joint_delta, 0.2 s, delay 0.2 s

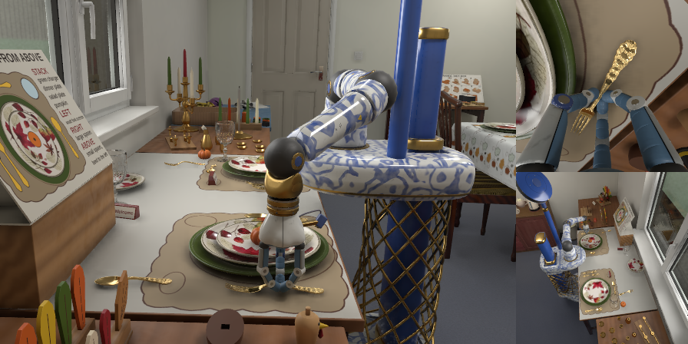R joints -96 84 -62 60 -110 -69 132, 271 564 19, 0 0 -100, 2 100 0, 3, tips 0 -13 147, 6 5 146, -6 4 146. Torso joints 555. Base. Camera 323 1382 457, -1 -97 -25, -100 0 2

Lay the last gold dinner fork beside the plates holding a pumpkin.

R501500499496499498502516t500494499i510505500m490505500 B500500500
